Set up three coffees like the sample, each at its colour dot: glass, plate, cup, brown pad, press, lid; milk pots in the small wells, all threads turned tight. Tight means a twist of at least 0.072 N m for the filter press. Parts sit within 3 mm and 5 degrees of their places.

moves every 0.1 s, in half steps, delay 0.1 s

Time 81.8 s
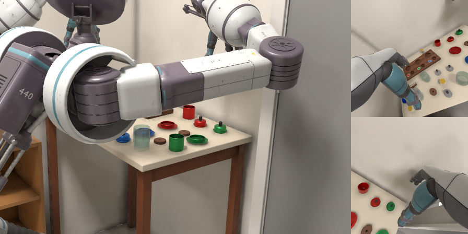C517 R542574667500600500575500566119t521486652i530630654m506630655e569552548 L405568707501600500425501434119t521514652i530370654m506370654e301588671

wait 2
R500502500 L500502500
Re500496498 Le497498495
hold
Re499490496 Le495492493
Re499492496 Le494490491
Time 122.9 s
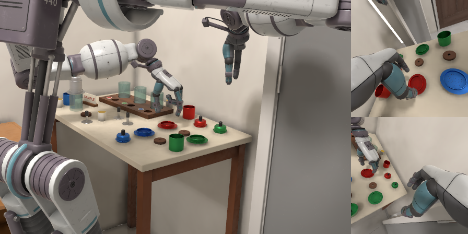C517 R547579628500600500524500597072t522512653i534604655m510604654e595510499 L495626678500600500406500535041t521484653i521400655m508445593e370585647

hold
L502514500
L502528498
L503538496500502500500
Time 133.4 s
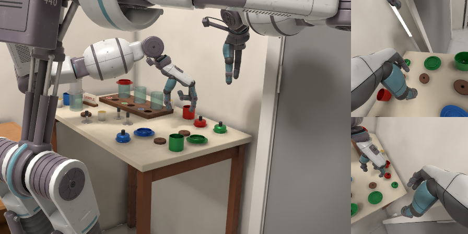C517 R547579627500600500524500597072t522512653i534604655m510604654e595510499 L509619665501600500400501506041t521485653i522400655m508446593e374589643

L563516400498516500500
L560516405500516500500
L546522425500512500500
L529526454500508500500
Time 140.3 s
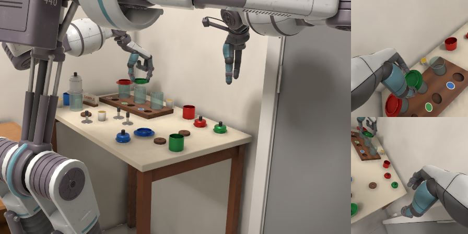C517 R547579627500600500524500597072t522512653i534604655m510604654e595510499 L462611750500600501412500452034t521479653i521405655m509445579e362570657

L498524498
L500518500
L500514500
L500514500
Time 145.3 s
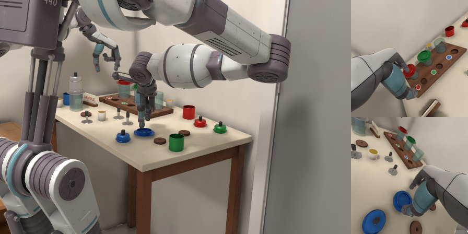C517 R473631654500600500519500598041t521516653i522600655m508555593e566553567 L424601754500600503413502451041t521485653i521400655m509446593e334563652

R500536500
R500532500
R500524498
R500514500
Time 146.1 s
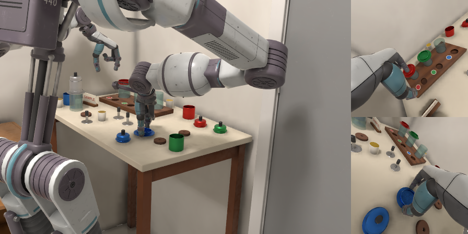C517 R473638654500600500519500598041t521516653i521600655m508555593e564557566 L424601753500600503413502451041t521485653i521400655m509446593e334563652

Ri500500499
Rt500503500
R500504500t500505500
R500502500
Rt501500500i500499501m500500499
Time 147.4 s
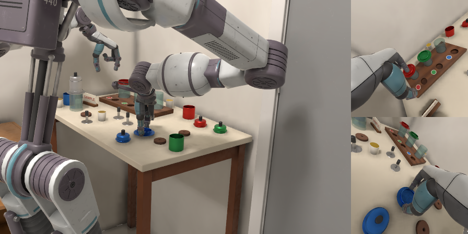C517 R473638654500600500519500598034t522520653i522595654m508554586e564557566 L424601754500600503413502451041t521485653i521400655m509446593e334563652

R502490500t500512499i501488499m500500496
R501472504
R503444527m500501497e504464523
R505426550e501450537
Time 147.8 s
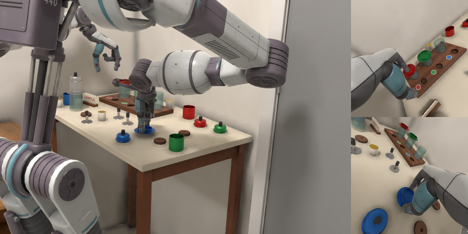C517 R473633656500600500519500598034t522521653i521595655m508554581e565555567 L424601754500600503413502451041t521485653i521400655m509446593e334563652

R510426579e493448548
R511446596e483460552
R515460608e476468557
R514466614e470470555
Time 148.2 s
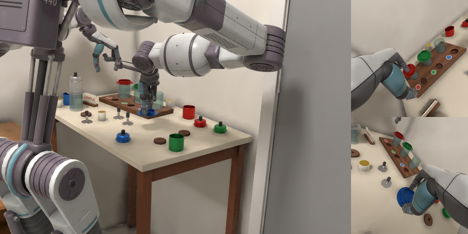C517 R475622671500600500519500598034t522521653i521595655m508555580e563547575 L424601753500600503413502451041t521485653i521400655m509446593e334563652

R514470612e466474555
R514468612e464474554
R514472612e460476554
R514474612e455478555
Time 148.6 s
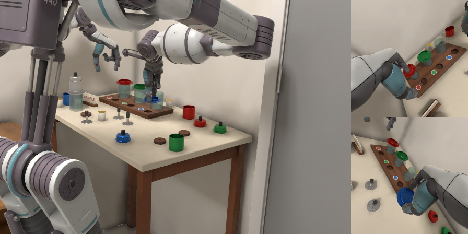C517 R478615694500600499519501598034t522521653i521595655m508555580e556541586 L424601754500600503413502451041t521485653i521400655m509446593e334563652

R516470615e452476554
R516472613e448478554
R515476608t499511498i502487498m500501499e442482552
R512480600e442484549
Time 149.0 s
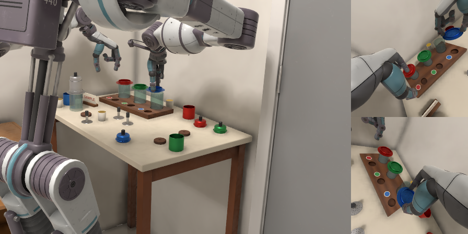C517 R480609719500600499519501598034t521521653i521595655m508555579e543536600 L424601754500600503413502451041t521485653i521400655m509446593e334563652

R510498571
R505516538
R504518513
hold
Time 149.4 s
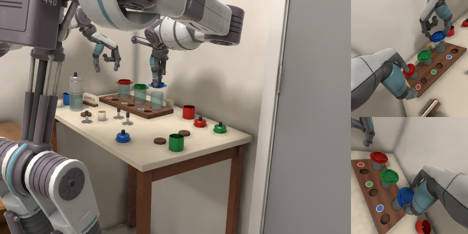C517 R482610729500600499519501598035t521521653i522595655m508556579e537535605 L424601754500600503413502451041t521485653i521400655m509446593e334563652

hold
hold
hold
hold
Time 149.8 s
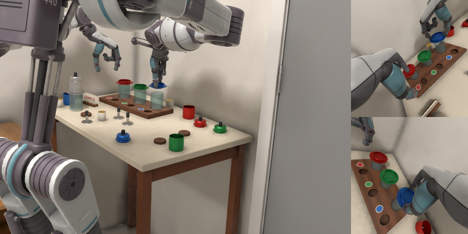C517 R482610729500600500519500598035t521521653i522595655m508556579e536536605 L424601753500600503413502451041t521485653i521400655m509446593e334563652

R500510498502500500500
R499518496504500503500
R499526496
R498522500504500503500
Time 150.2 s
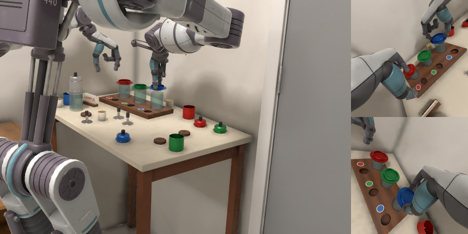C517 R481613729499600501519499598035t521521653i522595655m508556579e537537604 L424601754500600503413502451041t521485653i521400655m509446593e334563652

R500518502
R500516500
R500514500
R498514500
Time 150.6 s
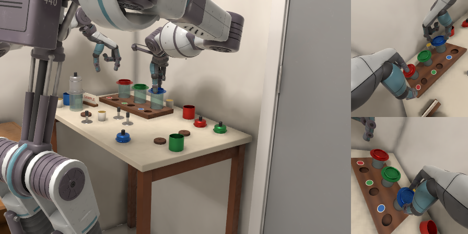C517 R481616729498600503519498598035t521521653i522595655m508556579e536540603 L424601754500600503413502451041t521485653i521400655m509446593e334563652

R500510500
hold
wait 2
Li501498500m500500501
Lt500506501i503491501m499498514
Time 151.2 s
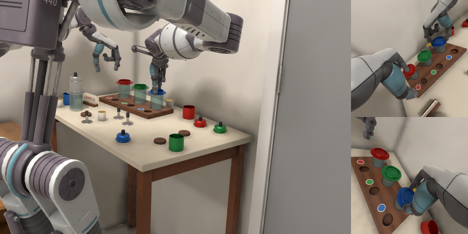C517 R481617729498600503519498598035t521521653i522595655m508556579e536541603 L424601753500600503413502451041t521485653i521400655m509446593e334563652

Lt500517501i505482501m498488538
Lt500523500i507475499m499453556
Lt500523498i508484499m501428546
Li508488498m502446524
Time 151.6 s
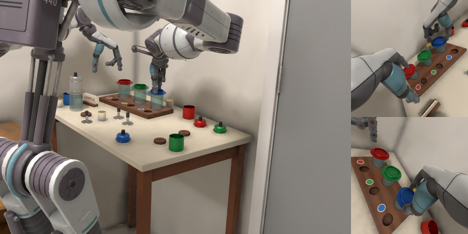C517 R481617729498600503519498598035t521521653i522595655m508556579e536541603 L424601753500600503413502451085t521504654i527377655m506421643e334563652

Lm502469502
Lm501487499
Lt500501500
hold
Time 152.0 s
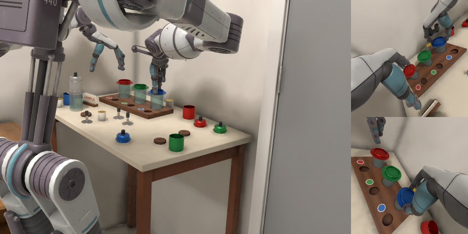C517 R481617729498600503519498598035t521521653i522595655m508556579e536541603 L424601753500600503413502451119t521514652i534372654m509373654e334563652

R500504500500498500500t500506499i501494499 L500492500t500491501i500503500m500508500
Rt500501500i500501500 L500478500t500487502i500507501m500512500
R500502500500498500500t500499500 L500454502t500485501i500509500m500512500
Ri500501500 L502426502t500488500i500505498m500509500
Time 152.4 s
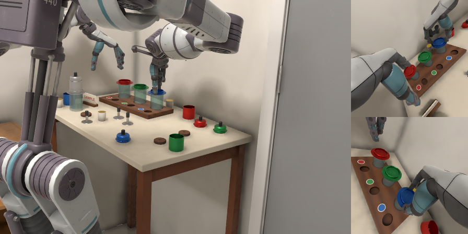C517 R481617729498600503518498598035t520520653i522596655m508556579e536541603 L424598753500600503413502451104t521504653i533381657m509380654e334562652

Rt500498500i500501500 L504404501498498500500t500490500m500509500
R502500500t500498500i500501500 L511394496498494500500t500496500i500504499m500505500
R502492498t500496500i500504500 L531410487500490500500t500497500i500505500m500505500
R503478496t500495500 L560438474500486500500i500506500m500504500
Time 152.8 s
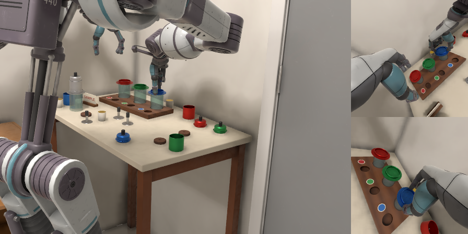C517 R481617729498600502518498598038t520519653i522597655m508556579e536541603 L425579753501600502414502449086t521493653i533386655m509389655e334556656

R507464483503502505500t500497500m500499502e531484485 L582478464498484500500i500505500m500503500
R517456462508508514500t501499500m500499507e562490460 L591516460498482500500t500499500i500501500m500501500
R529460438512514523500e586508430 L593540460500482500500t500494500i500502500m500503500
R534474423515516527500m500500507e592530409 L593552458500482500500t500499500i500501500m500501500
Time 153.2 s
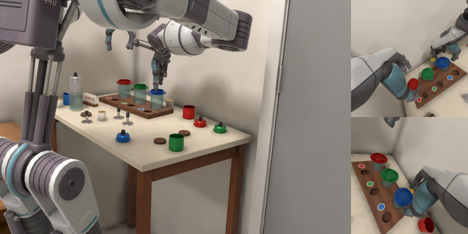C517 R483610724493600506521495598042t521515653i522600655m508555583e542539600 L441577746501600501421501439080t521492653i533391655m509392655e340557658

R537484417517516530500t500501501m500500507e588540398 L591548460500482500500t500501500i500502500
R536490415517516530500m500500506e577546390 L589552459500482500500m500499500
R536496415517518531500m500500505e567552386 L589554459500482500500
R536496415517518531500e558552382 L588552461500482500500
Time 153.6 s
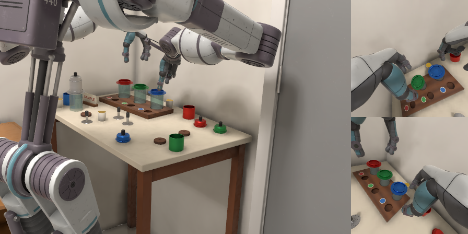C517 R490606707473594521536489593041t521516654i522600655m508555592e563548575 L462588737500600501430501428079t521491653i533392655m509393655e353568657

R536500415517518531500e550552381 L589554459500482500500
R534498413517516530500 L589554459500482500500
R534498415517516530500 L589552459500482500500
R534500415517516530500 L586552461500482500500
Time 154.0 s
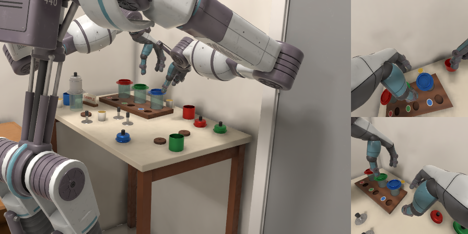C517 R496605692459585534547488587041t521516654i522600655m508555593e570556557 L477598730500600500439500421079t521492653i533392655m509393655e363574655

R534500415517518530500e515546371 L588552461500482500500
R534500413517518530500e509542370 L589554459500482500500
R534498415517518530500e501542370 L589552459502482500500
R532502414517516531500e493542369 L589554459502482502500
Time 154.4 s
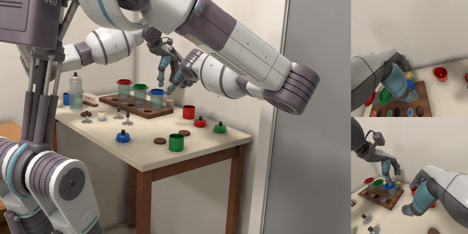C517 R502603676449571549560489579041t521516654i522600655m508555593e574565532 L495608723501600500450500414079t521492653i533392655m509393655e379581651

R532500414519516530500e485540369 L586552463500482500500
R532500414519518530500e477536370 L584548464500482500500
R531502416517518530500 L569544468500484500500
R529500420517516530500 L551530475502490500500
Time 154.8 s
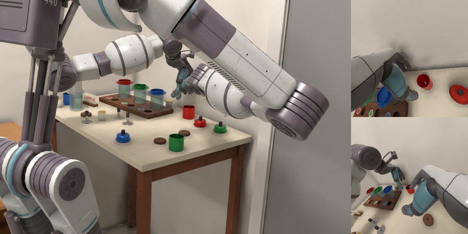C517 R509602660443553562571493570041t521516654i522600655m508555593e572572506 L513619715500600499461499408079t521492653i533392655m509393655e395586646

R525502431516514525500 L529516487502494500500
R515504450511510518500
R509502473506506509500
hold
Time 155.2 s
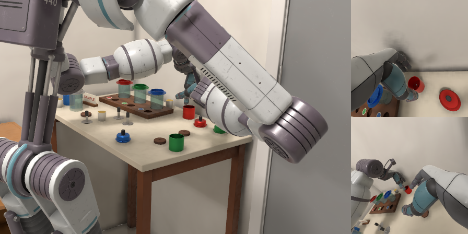C517 R513601648441538571577499564041t521516654i522600655m508555593e565578486 L518621713500600500465500406079t521492653i533392655m509393655e403587643

hold
hold
hold
L498512500t500498500i500502500m500502500
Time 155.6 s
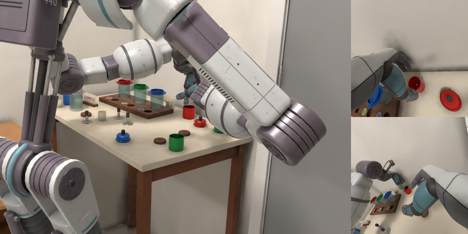C517 R514602647441537572577499564041t521516654i522600655m508555593e564579484 L518622713500600500465500407079t521492653i533392655m509393655e403587643

L498526500t500495500i500505500m500505500
R500500500 L496538499e492506497
R500500500 L498538502t500495500i500505500m500505500
L498534502t500496500i500505500m500505500
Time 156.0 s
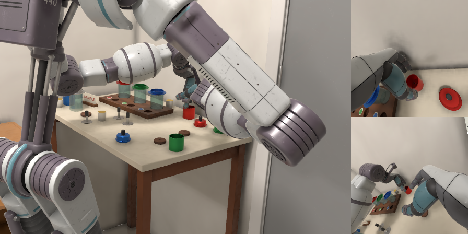C517 R514602647441537572577499564041t521516654i522600655m508555593e564579484 L517627713500600500464500407070t521488653i533397655m509397655e402588643

L500530500t500496500i500505500m500505500
L500522500t500496500i500505500m500505500
L500516500t500496500i500505500m500505500
Lt500496500i500505500m500505500
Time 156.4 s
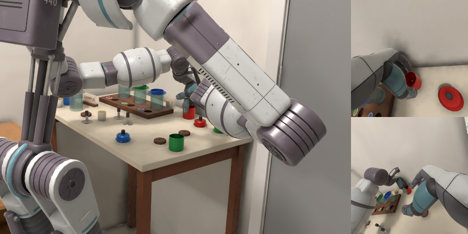C517 R514602647441537572577499564041t521516654i522600655m508555593e564579484 L517632713500600500464500407060t522483653i533403655m509403655e402589642

Lt500496500i500505500m500505500
L500500500t500496500i500505500m500505500
Lt500496500i500505500m500505500
Lt500496500i500505500m500505500
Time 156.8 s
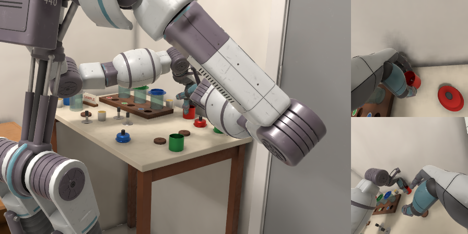C517 R514602647441537572577499564041t521516654i522600655m508555593e564579484 L517633713500600500465500407050t522479653i533409655m509409655e402590641

Lt500499500i500501500m500501500
Lt500494499i500502499m500502499
Lt501489498i500503499m500503498
Lt501487498i500505499m500505498
Li500506499m500506498
Li499507499
hold
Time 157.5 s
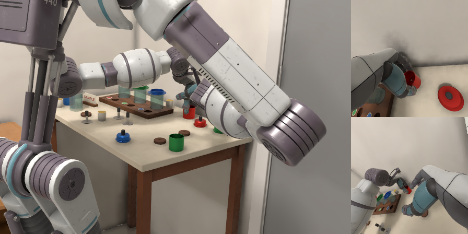C517 R514602647441537572577499564041t521516654i522600655m508555593e564579484 L517633713500600500465500407046t522477653i534410654m509411654e402590641

Lm500506499
L500492500
L500478500
L500450500
L500422500
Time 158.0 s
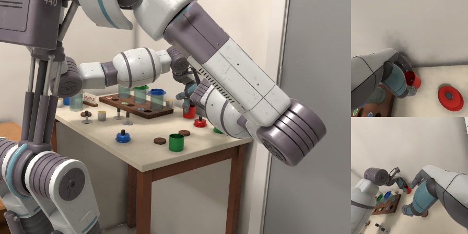C517 R514602647441537572577499564041t521516654i522600655m508555593e564579484 L517631713500600500464500407046t522477653i534411654m509411654e402589641

L495400503
L490390508500502500500e496466536
L474396522500504500500
L452410538498506500500
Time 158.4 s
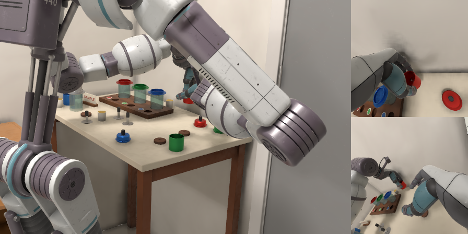C517 R514602647441537572577499564041t521516654i522600655m508555593e564579484 L516613713500600500464500407046t522477653i534411654m509411654e402585646

L431438555498506502500
L419466565498506502500
L412488569500506500500
L408502571500506500500
